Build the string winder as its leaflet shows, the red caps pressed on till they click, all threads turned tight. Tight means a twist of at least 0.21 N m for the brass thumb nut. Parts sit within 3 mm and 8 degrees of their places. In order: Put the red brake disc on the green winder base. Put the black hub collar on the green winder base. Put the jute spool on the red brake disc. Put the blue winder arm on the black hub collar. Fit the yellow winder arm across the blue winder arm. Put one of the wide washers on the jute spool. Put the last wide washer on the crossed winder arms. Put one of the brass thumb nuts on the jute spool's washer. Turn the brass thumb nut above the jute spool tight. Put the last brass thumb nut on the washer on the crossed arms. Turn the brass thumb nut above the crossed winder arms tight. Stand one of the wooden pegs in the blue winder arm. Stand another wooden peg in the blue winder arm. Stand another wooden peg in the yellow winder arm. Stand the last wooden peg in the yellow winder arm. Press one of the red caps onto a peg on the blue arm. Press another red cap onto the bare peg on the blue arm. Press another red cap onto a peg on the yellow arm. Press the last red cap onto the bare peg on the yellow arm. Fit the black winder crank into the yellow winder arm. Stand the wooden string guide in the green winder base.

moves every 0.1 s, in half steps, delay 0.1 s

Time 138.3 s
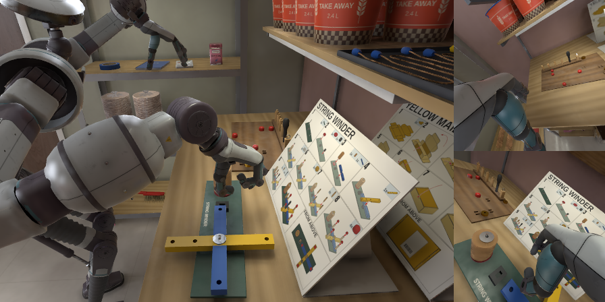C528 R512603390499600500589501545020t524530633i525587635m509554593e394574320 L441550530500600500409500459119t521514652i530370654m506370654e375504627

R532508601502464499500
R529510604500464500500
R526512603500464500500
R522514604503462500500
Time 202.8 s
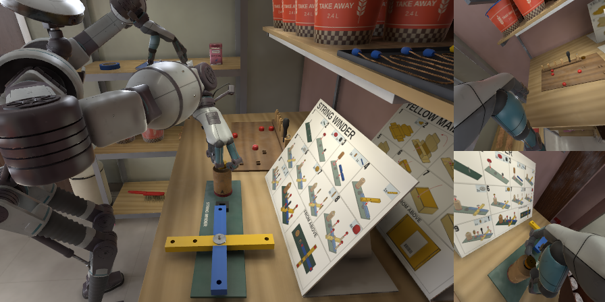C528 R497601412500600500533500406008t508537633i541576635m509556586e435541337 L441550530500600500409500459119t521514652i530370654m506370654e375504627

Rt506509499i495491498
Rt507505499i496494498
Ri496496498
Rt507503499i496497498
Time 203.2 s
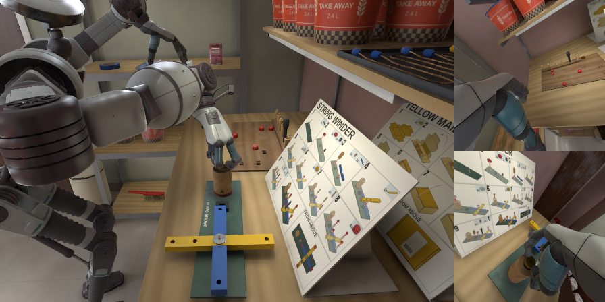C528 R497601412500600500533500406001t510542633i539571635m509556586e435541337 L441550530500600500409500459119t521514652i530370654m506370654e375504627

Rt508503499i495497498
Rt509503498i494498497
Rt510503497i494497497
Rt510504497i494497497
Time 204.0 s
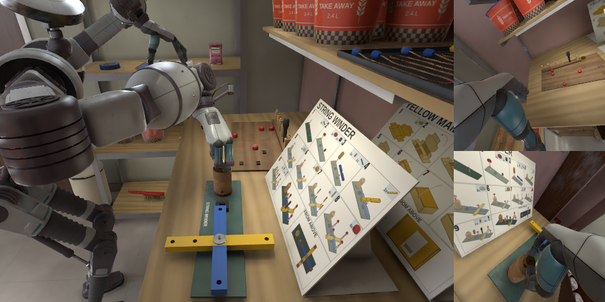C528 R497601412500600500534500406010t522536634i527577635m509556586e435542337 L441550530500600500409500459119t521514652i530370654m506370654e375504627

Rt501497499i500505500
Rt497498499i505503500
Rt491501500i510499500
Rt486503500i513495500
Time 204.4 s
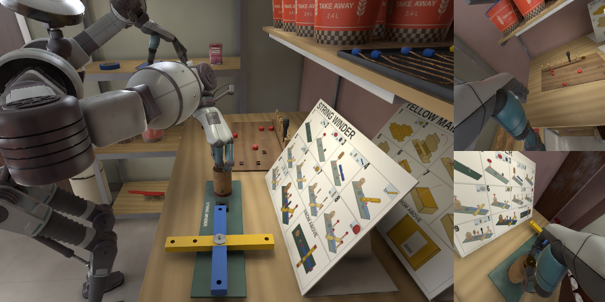C528 R498601412500600500533500406016t521533633i529582635m509556586e435541337 L441550530500600500409500459119t521514652i530370654m506370654e375504627

Rt487505500i511494500
Rt493506499i505494499
Rt500508499i499492498
Rt505509499i495491498
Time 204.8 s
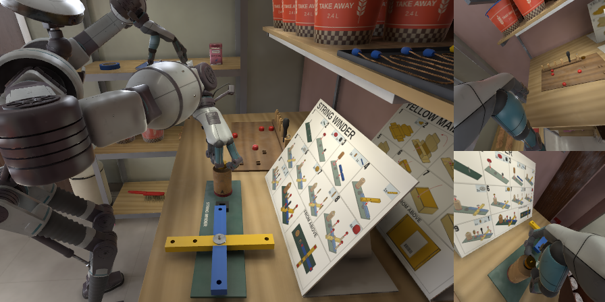C528 R497601412500600500533500406007t508538633i541575635m509556586e435541337 L441550530500600500409500459119t521514652i530370654m506370654e375504627

Rt507507499i495493498
hold
Rt507503499i496497498
Rt507503499i495497498
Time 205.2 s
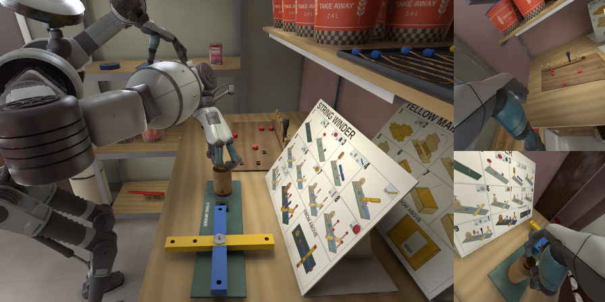C528 R497601412500600500533500406002t510541633i538572635m509556586e435541337 L441550530500600500409500459119t521514652i530370654m506370654e375504627

Rt509503498i494498497
Rt510503498i494497497
Rt510504497i494497497
Rt510504498i495496498
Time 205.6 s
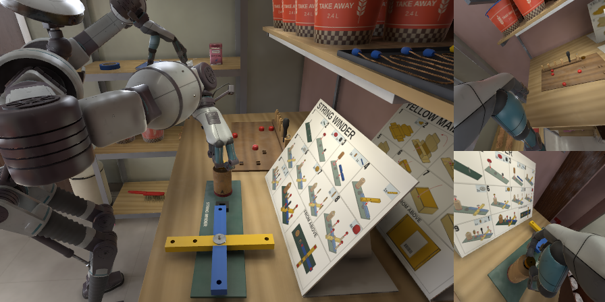C528 R497601412500600500534500406007t515538634i532575635m509556586e435542337 L441550530500600500409500459119t521514652i530370654m506370654e375504627

Rt509505498i496496498
Rt506498500i497501500
Rt504498500i498504500
Rt503497500i499506500
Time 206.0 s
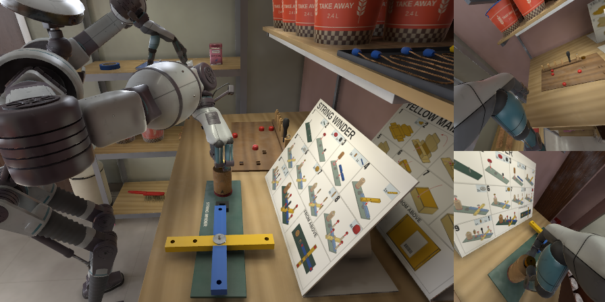C528 R497601412500600500534500406011t521535634i527577635m509556586e435542337 L441550530500600500409500459119t521514652i530370654m506370654e375504627

Rt499498499i502504500
R502502499t493499499i508501500
Rt487502500i513496500
Rt486505500i513494500
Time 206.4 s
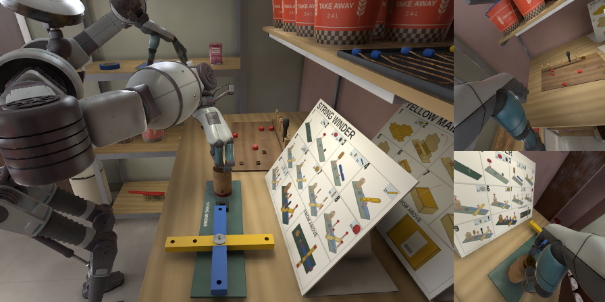C528 R498601412500600500533500406015t519533633i531582635m509556586e435542337 L441550530500600500409500459119t521514652i530370654m506370654e375504627

Rt491506500i508493500
Rt498507499i501493499
Rt504508499i496492498
Rt506509498i494492497
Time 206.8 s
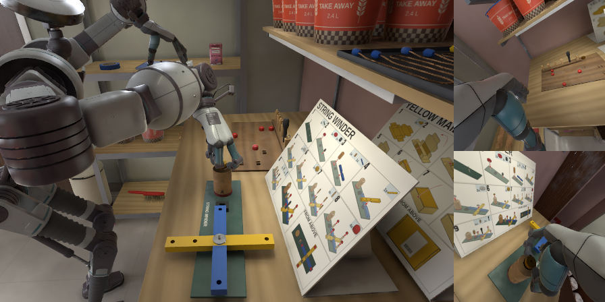C528 R498601412500600500533500406004t508540633i541573635m509556586e435542337 L441550530500600500409500459119t521514652i530370654m506370654e375504627

Rt507506499
Rt507504499i496496498
Rt508503499i496496498
Rt509503498i495497497
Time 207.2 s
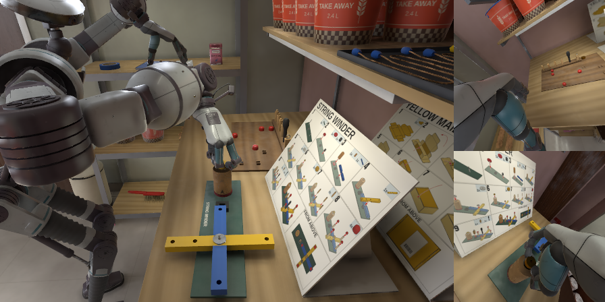C528 R497601412500600500534500406003t510541634i538572635m509556586e435542337 L441550530500600500409500459119t521514652i530370654m506370654e375504627

Rt510503498i494497497
Rt512503498i494497497
Rt512504498i494497498
Rt512504498i495497498
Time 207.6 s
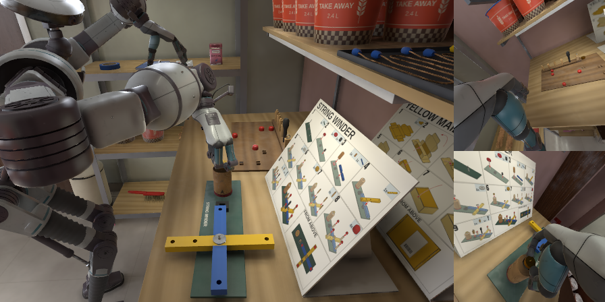C528 R497601412500600500534500406007t514538633i531575635m509556586e435542336 L440550530500600500409500459119t521514652i530370654m506370654e375504627

Rt511505498
Rt508503498i499498498
Rt506499499i499503500
Rt505496500i500506501
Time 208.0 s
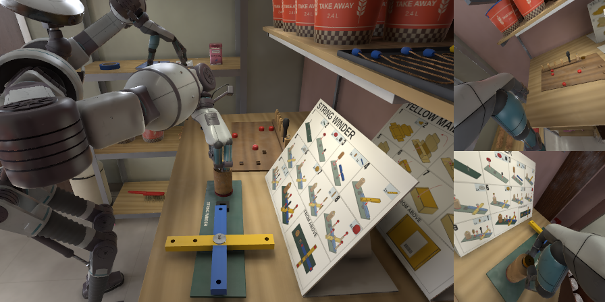C528 R497601412500600500534500406008t519537633i527576634m509556586e435542336 L441550530500600500409500459119t521514652i530370654m506370654e375504627

Rt504495500i500506501
hold
hold
hold
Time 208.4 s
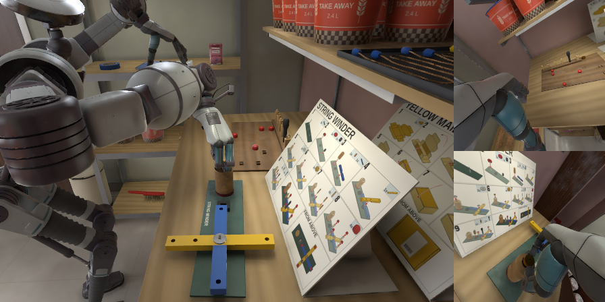C528 R498601412500600500534500406016t524532633i527582635m509556586e435542337 L441550530500600500409500459119t521514652i530370654m506370654e375504628

hold
Ri499501500m500499502
Ri499502500m500499505
Ri499502500m500499506
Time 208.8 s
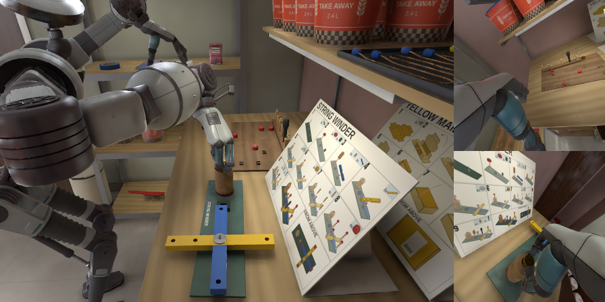C528 R498601412500600500533500406016t524532633i526583635m509555588e435542337 L441550530500600500409500459119t521514652i530370654m506370654e375504627

Rt501503500i500497500
Rt500505500i500495500
hold
Rt500499500i500495500
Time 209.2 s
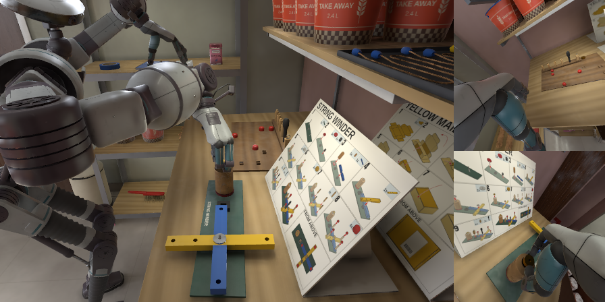C528 R498601412500600500533500406012t524535633i526580635m509555593e435542337 L441550530500600500409500459119t521514652i530370654m506370654e375504627

Ri500495500
Ri500499500
Rt500501499i500499499m500499499
Rt501504499i501498498m500499496
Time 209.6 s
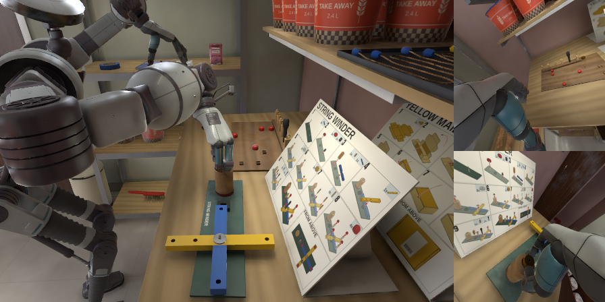C528 R498601412500600500533500406013t524533633i526578635m509555592e435542337 L441550530500600500409500459119t521514652i530370654m506370654e375504627

Rt501506498i501496498
Rm500500496
Rt500505499i500495499m500500496
Ri501494498m500500496
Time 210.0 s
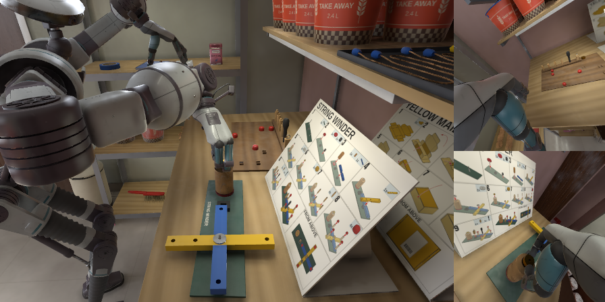C528 R497601412500600500533500406010t524535633i526577635m509554587e435542337 L441550530500600500409500459119t521514652i530370654m506370654e375504627

Rm500500496
Ri501495498m500500496
Rm500500496
hold
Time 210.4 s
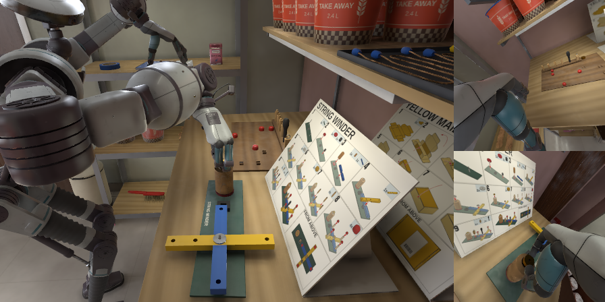C528 R498601412500600500533500406009t524535633i527577635m509554582e435542337 L441550530500600500409500459119t521514652i530370654m506370654e375504627

Rm500501497
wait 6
Ri501497499m500500501
Rt500499500i500503500m500500503
Rt499497500i501505500m500500504
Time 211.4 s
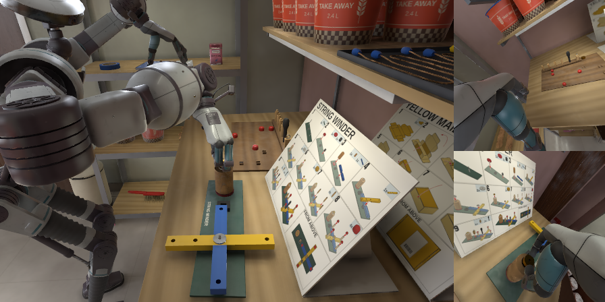C528 R497601412500600500533500406010t524535633i527578635m509555580e435542337 L441550530500600500409500459119t521514652i530370654m506370654e375504627

Rt495498500i505503500
Rt489500500i511499500m500500503
Rt485504500i513495500
Rt488505500i509494500m500500502
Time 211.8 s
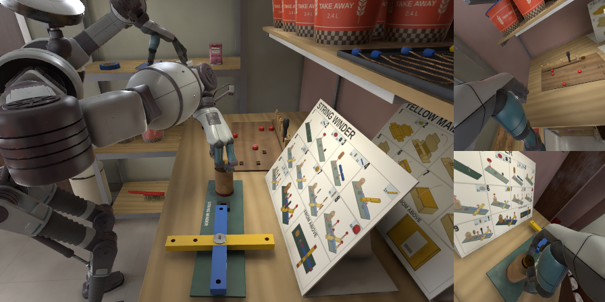C528 R498601412500600500533500406012t514534633i537579635m509555584e435542337 L441550530500600500409500459119t521514652i530370654m506370654e375504627

Rt495506499i503494499m500500502
Rt502508499i498492498
Rt506509498i495491497
Rt507506499m500500501
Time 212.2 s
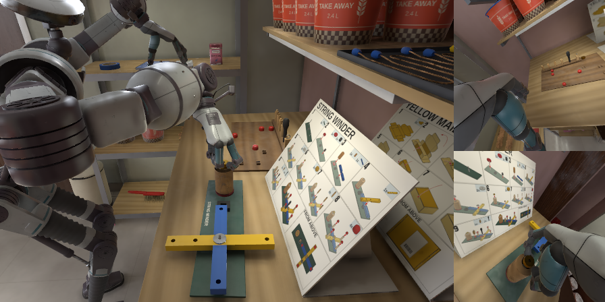C528 R498601412500600500533500406001t511542633i540573635m509555586e435542337 L441550530500600500409500459119t521514652i530370654m506370654e375504627

hold
Rt506502499i495494497m500500501
Rt507502499i494495497
Rt508501499i493495497
